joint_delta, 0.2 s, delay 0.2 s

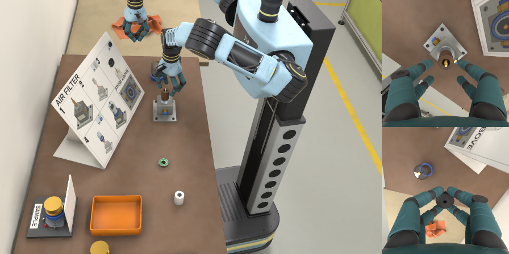R joints 110 74 -105 113 -83 92 -148, 427 -331 204, 0 1 -100, 99 10 0, 5, tips 20 -10 128, 19 11 129, -19 9 128, -19 -11 129. L joints 119 -12 -121 95 -59 55 34, 337 -105 117, 0 0 -100, 57 -82 0, 46, tips 19 31 131, 19 -31 131, -19 -31 131, -19 32 131. Torso joints 748. Base. Camera 629 1024 1109, -23 -66 -72, -96 25 8

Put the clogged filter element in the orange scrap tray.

R498499498500496499503495t499512494i500477487m500479488r500522487 L477500498498471498514501t500500500i500500500m500500500r500499499 T501
